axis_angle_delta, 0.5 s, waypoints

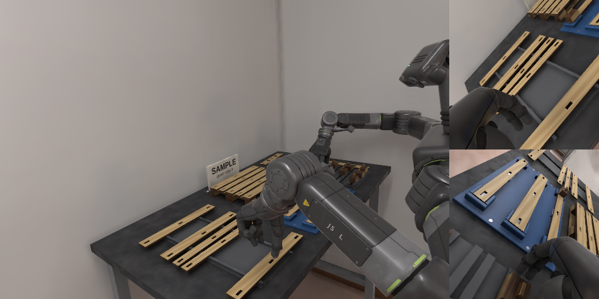R 515 -257 40, 0 -1 -100, 0 100 -1, 43, tips 15 18 124, 24 75 125, 6 75 126, -10 40 66, -22 39 60. L 336 452 128, 0 0 -100, -96 29 0, 41, tips 15 -19 125, 24 -75 126, 6 -75 126, -10 -40 66, -21 -39 60. Base. Camera 14 907 502, 65 -71 -27, -75 -66 -8

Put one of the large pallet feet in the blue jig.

right position: 0.0 0.0 -1.2; rotation: 0.66 -0.75 0.06 0.1; gripper: 4.2; thumb: 0.0 0.2 0.0; index: 0.0 -0.2 0.0; middle: 0.0 -0.3 0.0; ring: 0.0 0.0 0.0; little: 0.0 0.0 0.0
left position: 0.0 0.0 0.0; gripper: 4.1; thumb: 0.0 0.0 0.0; index: 0.0 0.0 0.0; middle: 0.0 0.0 0.0; ring: 0.0 0.0 0.0; little: 0.0 0.0 0.0
base: 0.0 0.0 0.0
